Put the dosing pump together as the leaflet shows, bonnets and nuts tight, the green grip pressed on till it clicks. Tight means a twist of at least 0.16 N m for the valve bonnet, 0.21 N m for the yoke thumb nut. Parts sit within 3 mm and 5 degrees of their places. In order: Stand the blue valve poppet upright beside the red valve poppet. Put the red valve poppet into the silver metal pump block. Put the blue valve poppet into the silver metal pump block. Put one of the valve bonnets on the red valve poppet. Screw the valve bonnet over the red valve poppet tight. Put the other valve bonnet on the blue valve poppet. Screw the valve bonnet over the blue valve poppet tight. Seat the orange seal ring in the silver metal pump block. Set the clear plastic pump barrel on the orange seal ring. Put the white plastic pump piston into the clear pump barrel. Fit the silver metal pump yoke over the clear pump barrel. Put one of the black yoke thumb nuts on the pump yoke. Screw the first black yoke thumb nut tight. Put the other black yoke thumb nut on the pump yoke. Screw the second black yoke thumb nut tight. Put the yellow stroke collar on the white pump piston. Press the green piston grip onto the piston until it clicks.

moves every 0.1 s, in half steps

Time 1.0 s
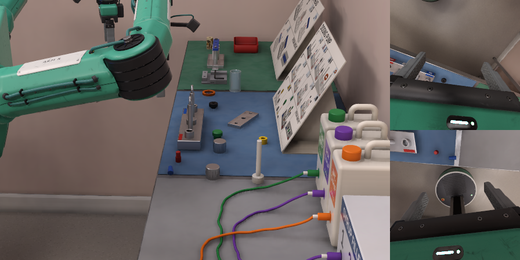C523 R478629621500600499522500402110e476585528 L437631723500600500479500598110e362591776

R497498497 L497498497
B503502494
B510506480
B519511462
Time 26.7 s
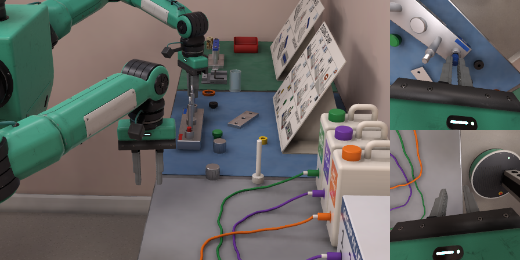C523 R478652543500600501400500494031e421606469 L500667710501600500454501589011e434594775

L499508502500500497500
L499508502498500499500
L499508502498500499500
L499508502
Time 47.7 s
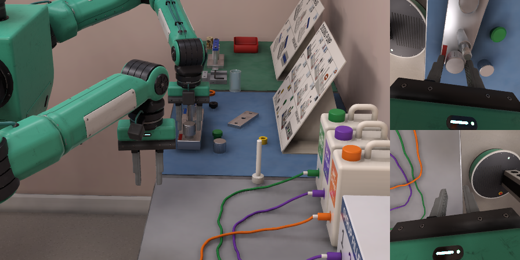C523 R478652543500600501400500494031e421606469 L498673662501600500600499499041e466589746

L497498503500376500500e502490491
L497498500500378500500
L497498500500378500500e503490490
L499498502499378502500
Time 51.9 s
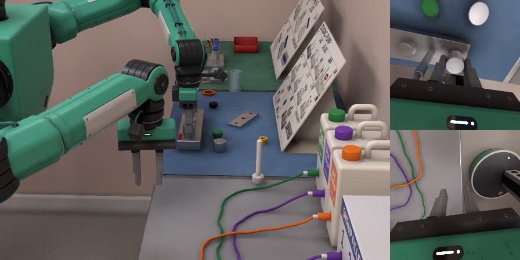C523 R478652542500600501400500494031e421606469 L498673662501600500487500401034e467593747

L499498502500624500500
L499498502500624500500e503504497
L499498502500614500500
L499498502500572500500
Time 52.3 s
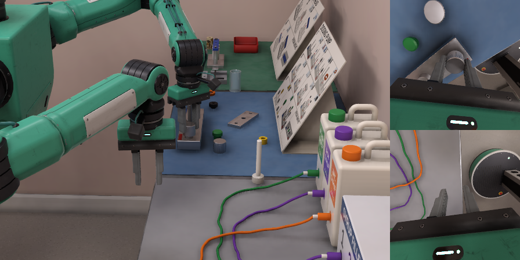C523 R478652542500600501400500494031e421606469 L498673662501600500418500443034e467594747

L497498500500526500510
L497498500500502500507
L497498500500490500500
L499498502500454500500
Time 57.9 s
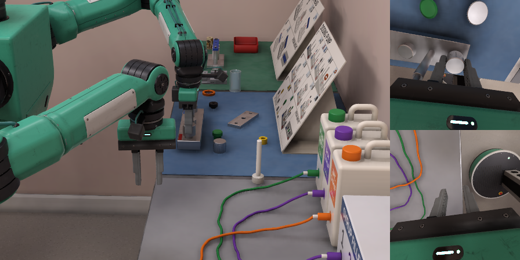C523 R478652543500600501400500494031e421606469 L498673662501600500495500400034e467594747

hold
hold
hold
L499496502
L499484502e498488499
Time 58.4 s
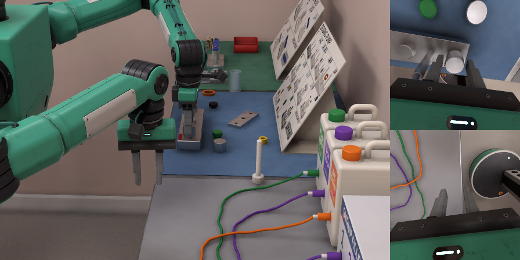C523 R478652542500600501400500494031e421606469 L498673662501600500495500400045e467594747

L499466502e496478499
L499438502
L499414502500498500500
L502402501500490500500
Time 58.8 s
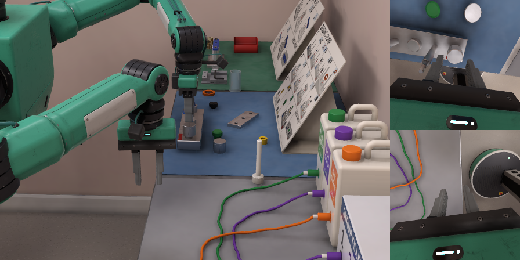C523 R478652543500600501400500494031e421606469 L498664662501600500495500400045e465588748

L506404499500476500500e487456497
L513434497500448500500e495460488
L517470496500420500500e503474484
L519494495500406500500e507484482
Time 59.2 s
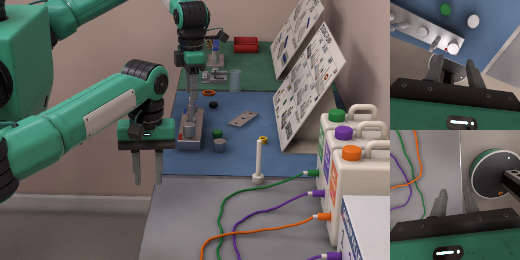C523 R478651542500600501400500494031e421606469 L500647661501600500530500405045e463580747

L519500495500404500500e508486481
L518500497500404500500e508486481
L517504496500404500500e510490482
L519518495500404500500e512494479
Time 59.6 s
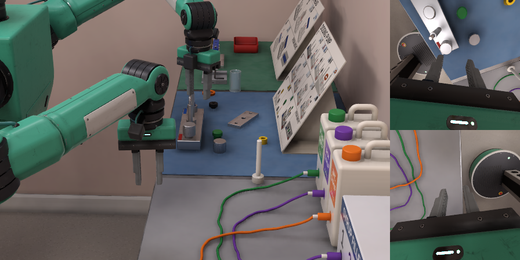C523 R478652543500600501400500494031e421606469 L505648660500600500584500446045e464577743

L522530495500404500503e515496476
L522536495500404500500
L519536495500404500500
L519536495500404500500e516504477
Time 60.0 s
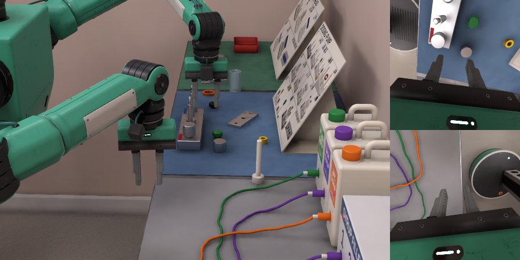C523 R478652542500600501400500494031e421606469 L510655659500600500599500513047e467578739

L519536495501404498500e516500474
L519536495501404498500e516500474
L519538495500404500500e516502474
L521536497498404499500
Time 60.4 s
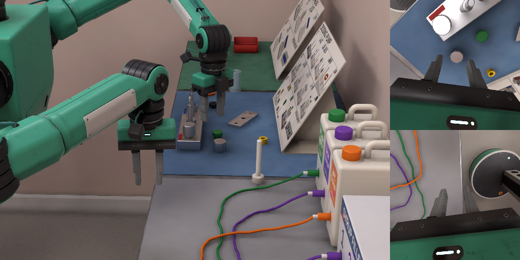C523 R478652542500600501400500494031e421606469 L514663658500600500567500574048e470577734

L519536495500408497500
L517530496500418500500e515504476
L513524497500432500500
L508518499500456500500
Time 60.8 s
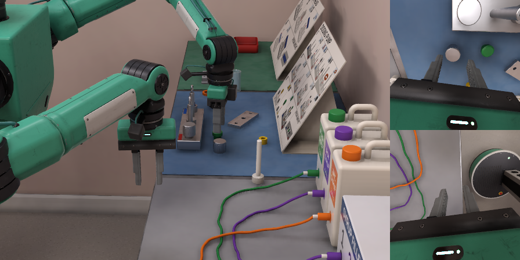C523 R478652542500600501400500494031e421606469 L518670656500600500514500599048e473578729

L503518500500478500500
hold
hold
L497498503498500499500
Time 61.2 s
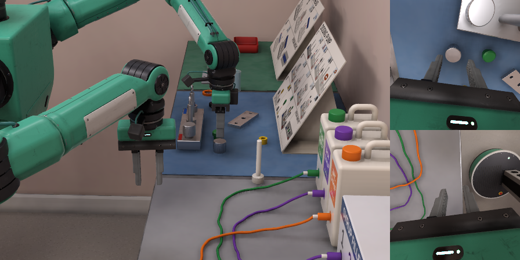C523 R478652542500600501400500494031e421606469 L519673656500600500505500600048e474579728

hold
hold
L497508497
L497518495
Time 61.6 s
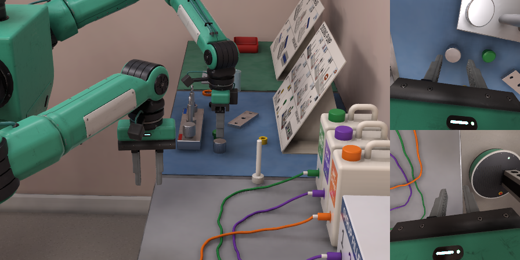C523 R478652542500600501400500494031e421606469 L519673656500600499504501600048e474579729

L497532495e512528495
L497538497e515544497
L497534500e512540502
L499522502501500498500
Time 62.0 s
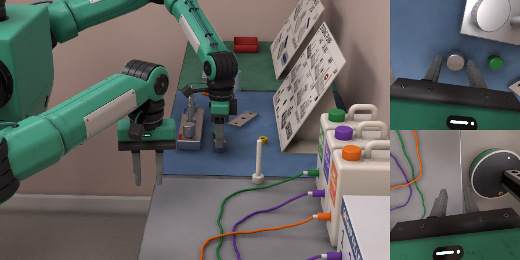C523 R478652542500600501400500494031e421606469 L519681655500600500505500600048e476586729

L499510502
L497502500
hold
L497498503500500500474
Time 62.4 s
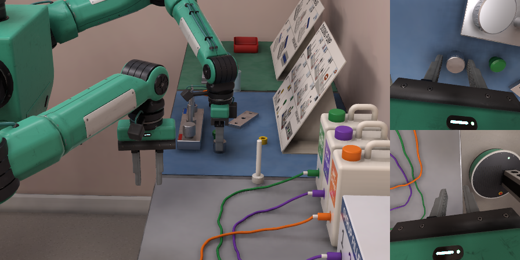C523 R478652542500600501400500494031e421606469 L519682655500600500505500600048e476587728

hold
hold
hold
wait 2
L499484502
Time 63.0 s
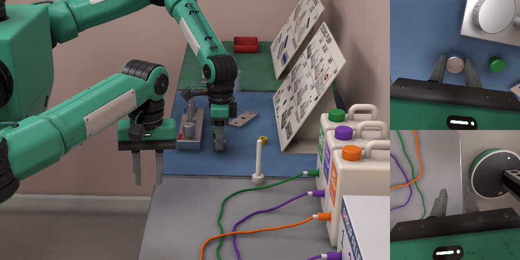C523 R478652542500600501400500494031e421606469 L519682655500600500505499600034e476587728

L497466503500498500500
L494444511500488500500
L489428522500478500500
L485406537498462499500e462450536
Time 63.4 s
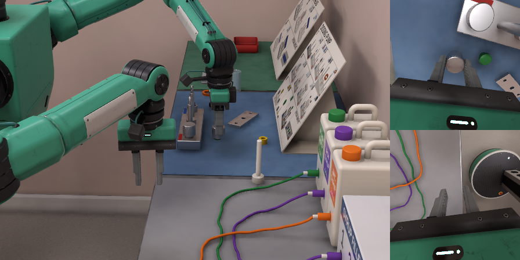C523 R478652542500600501400500494031e421606469 L518670658500600500493500600034e473582732

L482392550500448500500e451442543
L480386559500442500500e445444548
L479392560500440500500e443452546
L475420568499430502500e442462548
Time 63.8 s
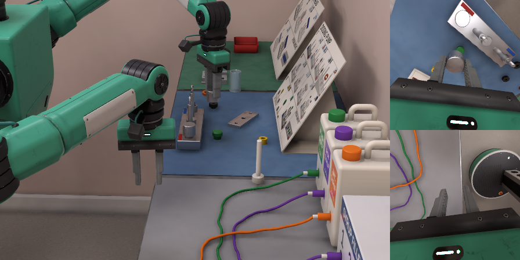C523 R478651542500600501400500494031e421606469 L514650668501600500458500591034e461570742

L474452575500418503500e449498559
L472478581502412501500e452518564
L471494585502410501500e451530568
L470498587500408500500e447532567
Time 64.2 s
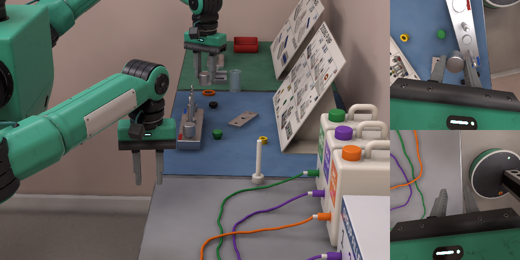C523 R478652543500600501400500494031e421606469 L508644687500600500409500542034e450571755

L468500585500408500500e445542566
L469500581501408498500e446544559
L471508575502412501500e449536549
L478534565502430501500e462532536
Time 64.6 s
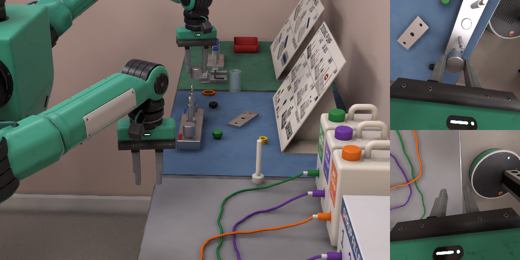C523 R478651543500600501400500494031e421606469 L502645704500600500402500479034e437580768

L482562550500450500500e474544531
L487578531500470500500e489550522
L492576516500482500500e501542511
L495558506
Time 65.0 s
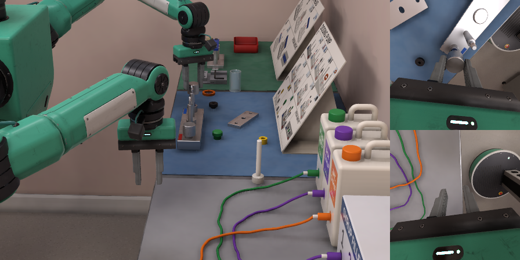C523 R478652543500600501400500494031e421606469 L500659710500600500408500460034e434589773

L496536502
L496516499
hold
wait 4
L498498499
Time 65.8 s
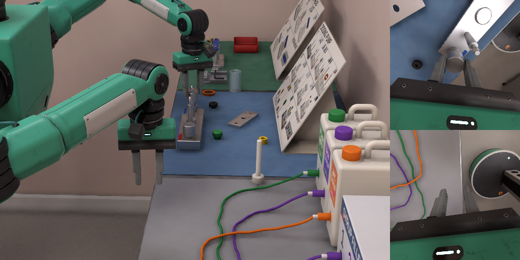C523 R478652543500600501400500494031e421606469 L500665710500600500409500459034e434591774

L500498497
hold
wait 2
L496500502
L497504503
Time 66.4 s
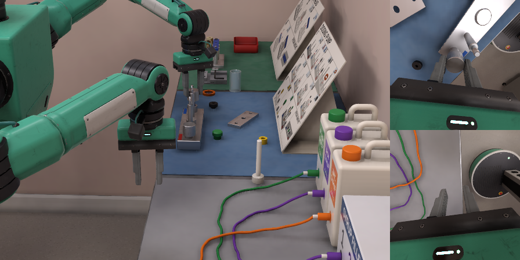C523 R478652543500600501400500494031e421606469 L500665710500600500409500459034e434591774

L497506503
L499508504
L497508503
L497508503
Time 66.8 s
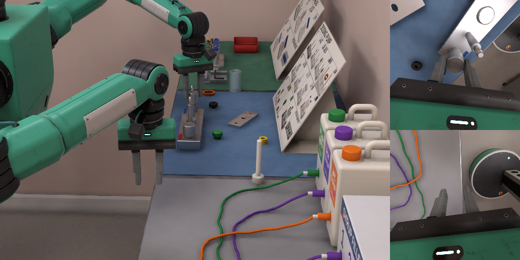C523 R478652543500600501400500494031e421606469 L500667710500600500409500459034e434592774

L497508500
L498508499
L498508499e506512499
L497508500e504518501
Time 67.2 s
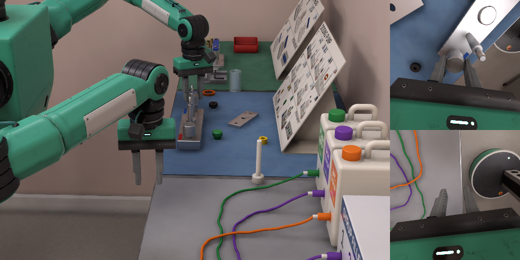C523 R478652543500600501400500494031e421606469 L500669710500600500409500459034e435593774

L497510500e504516501
L497508500
L497506500
hold
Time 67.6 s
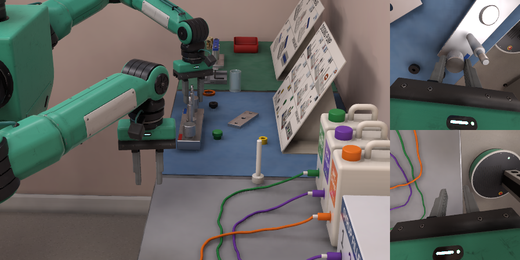C523 R478652543500600501400500494031e421606469 L500671711500600500409500459034e435595774

hold
L498500499500548500500
L498500499500598500500
L497500500500620500500e504500498
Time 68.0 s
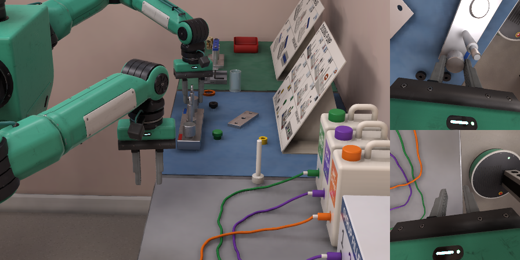C523 R478651543500600501400500494031e421606469 L500671711500600500400500491034e435596774

L497500500500622500500
L497500500500622500500
L497500500500622500500e504502498
L498500499500622500500
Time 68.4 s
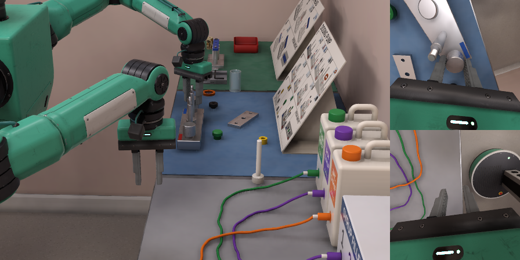C523 R478652543500600501400500494031e421606469 L500671711500600500422500563034e435596774

L498500499500622500500
L498500499500622500500e504502498
L498500499500622500500
L500500500500622500500e500496500
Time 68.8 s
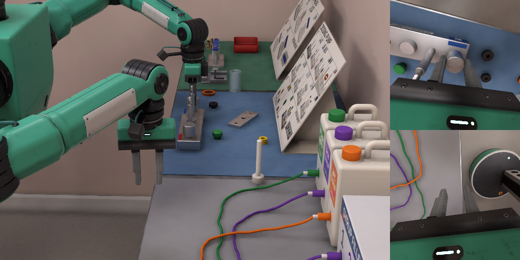C523 R478652543500600501400500494031e421606469 L500671711501600501511499599034e435597775

L500500500500622500500
L500500500500622500500
L500500500500622500500e503502500
L498500499500622500500
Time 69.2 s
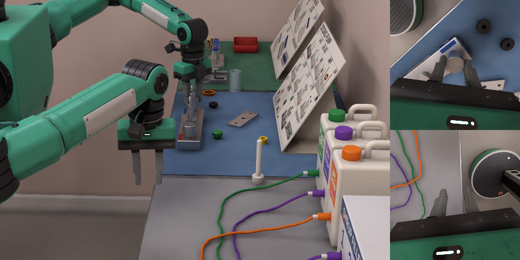C523 R478651543500600501400500494031e421606469 L500671711501600501584499555034e435597775

L498500499500622500500
L498500499500622500500e504502498
L498500499500622500500
L498500499500622500500e505500497
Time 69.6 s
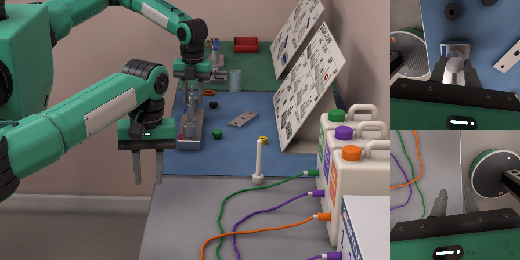C523 R478651543500600501400500494031e421606469 L500671711501600500596499470034e434598775

L498500499500620500500
L498500499500622500500e505502497
L498500499500622500500
L498500499500622500500e505498497
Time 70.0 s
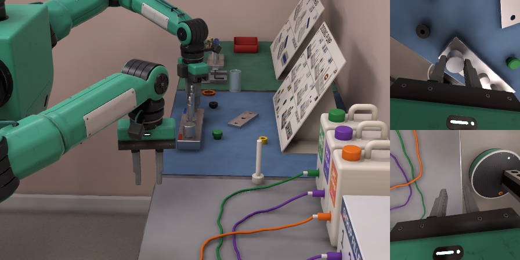C523 R478652543500600501400500494031e421606469 L500672711501600500538499407034e434599775

L498500499500620500500
L498500499500622500500
L498500499500614500500e505500497
L498500499500572500500
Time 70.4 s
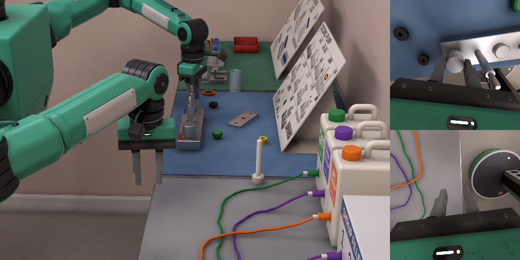C523 R478652543500600501400500494031e421606469 L500672711500600500455500411034e434599775

L498500499500526500510
L498500499500502500507
L498500499500488500500
L497498500500448500500
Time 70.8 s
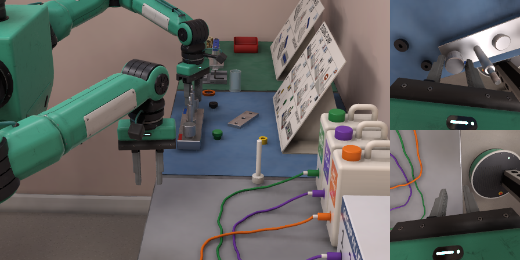C523 R478652543500600501400500494031e421606469 L500672710500600500447500415041e435599775

L497498500501404498500
L499498502501382498500e505498497
L499498502500378500500
L497498500500378500500e507494495
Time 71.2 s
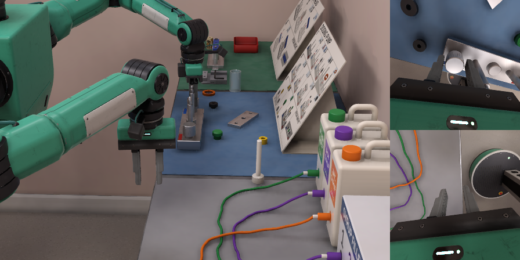C523 R478651543500600501400500494031e421606469 L500672711501600500510500400041e435599775

L497498500500378500500
L498498499500376500500e507496495
L497498500500376500500
L497498500500376500500e503492497
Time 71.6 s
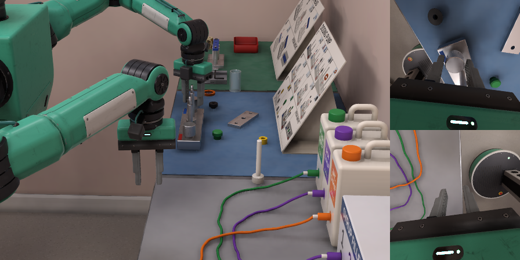C523 R478652543500600501400500494031e421606469 L500672711501600500589499455041e435598775

L499498502500376500500
L500498500500378500500
L498498499500378500500e504496498
L497498500500378500500
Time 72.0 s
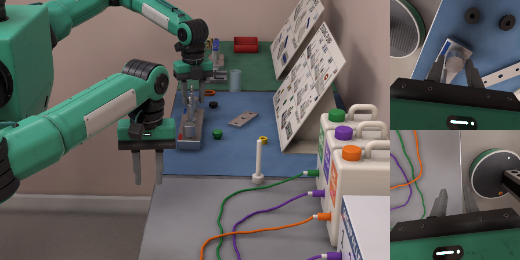C523 R478651543500600501400500494031e421606469 L500672711501600500591499541041e435598775

L497498500500378500500
L497500500500376500500e505498497
L498500499500376500500
L498498499500376500500e505494497
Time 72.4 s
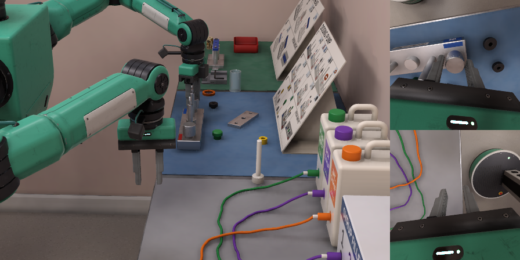C523 R478651543500600501400500494031e421606469 L500672711501600500526499597041e435597775

L497498500500378500500
L497496500498378499500e503496497
L497498500498378499500
L498498499500376500500e501492498
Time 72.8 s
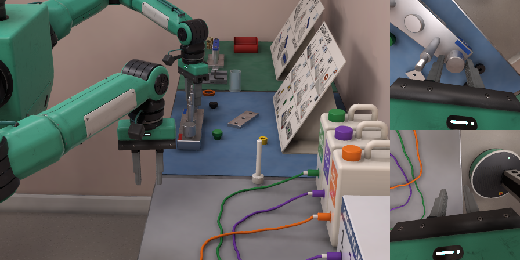C523 R478652543500600501400500494031e421606469 L500672711501600500451500587041e435597775

L497500500500378500500
L500498500500378500500
L497498500500378500500e504496498
L497498500500376500500
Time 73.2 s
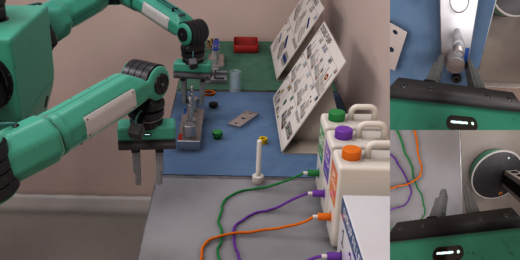C523 R478651543500600501400500494031e421606469 L500672711500600500400500505041e435596774

L497498500500386500481
L497500500500426500500
L497498500500470500500e501492498
hold
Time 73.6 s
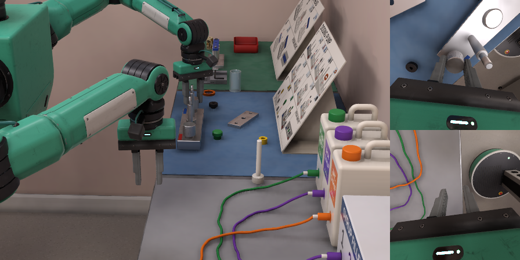C523 R478652543500600501400500494031e421606469 L500672711500600500412500452034e435596774

hold
hold
hold
L498498499500550500500
L498498499500600500500
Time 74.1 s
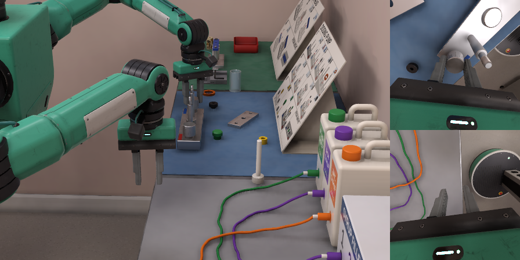C523 R478652543500600501400500494031e421606469 L500672711500600500407500464034e435595774

L497498500500622500500e504502498
L499498502500624500500
L499498502500622500500
L500498500500624500500e504500498
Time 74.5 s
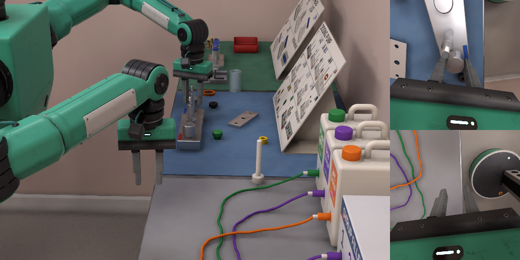C523 R478652543500600501400500494031e421606469 L500672711500600500413500549034e435597775

L500498500500624500500
L500498500500622500500e504500498
L500498500500622500500
L500498500500624500500e505502497
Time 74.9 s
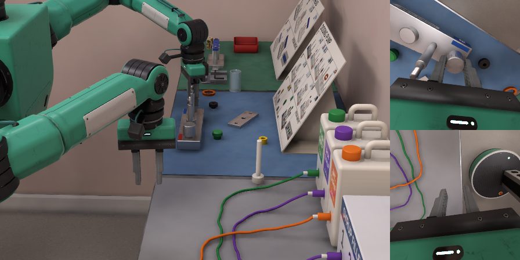C523 R478651543500600501400500494031e421606469 L500672711500600500484500599034e435597775

L500498500500624500500
L498498499500624500500e505500497
L498498499500624500500
L498498499500622500500e505500497
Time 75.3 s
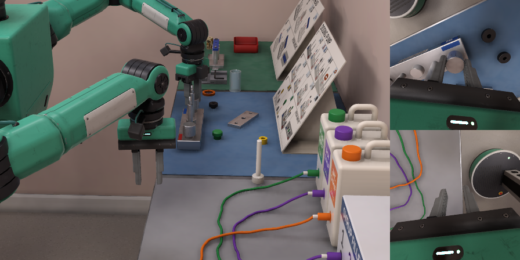C523 R478651543500600501400500494031e421606469 L500672711501600500566499575034e435598775

L498498499500624500500
L498498499500624500500e505500497
L498498499500624500500
L498498499500624500500e507500495
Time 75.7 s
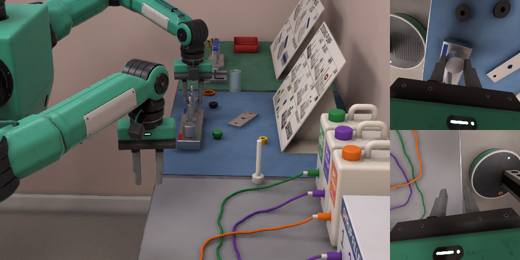C523 R478651543500600501400500494031e421606469 L500672711501600500600499495034e435598775

L498498499500622500500
L498498499500624500500e505500497
L498498499500622500500
L498498499500624500500e505500497
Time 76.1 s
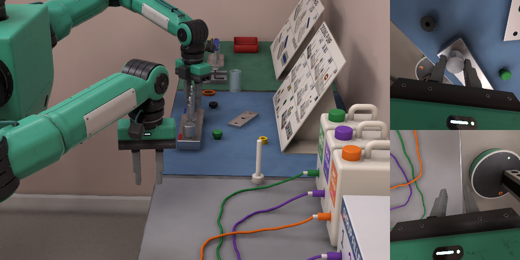C523 R478651543500600501400500494031e421606469 L500672711501600500559500419034e435598775

L498498499500624500500
L498498499500624500500e504500498
L498498499500624500500
L498498499500616500500
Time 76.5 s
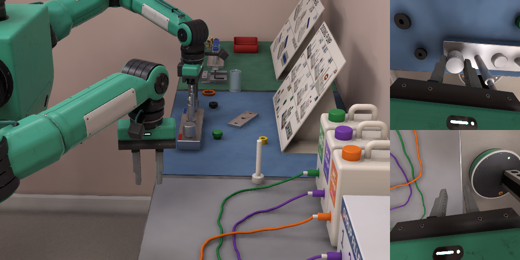C523 R478651543500600501400500494031e421606469 L500672711500600500474500403034e435599775

L498498499500572500500e505500497
L497498500500526500510
L497498500500502500507
L497498500500490500500
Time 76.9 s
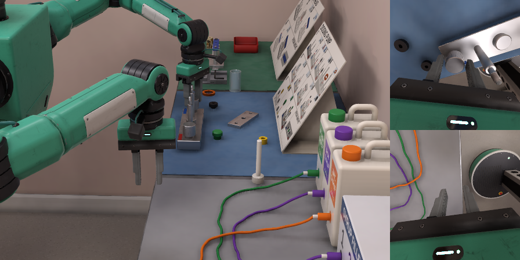C523 R478652543500600501400500494031e421606469 L500672711500600500445500416041e435599775

L498498499500448500500
L497500500500404500500e507498495
L497500500500382500500
L497498500500378500500e501494498
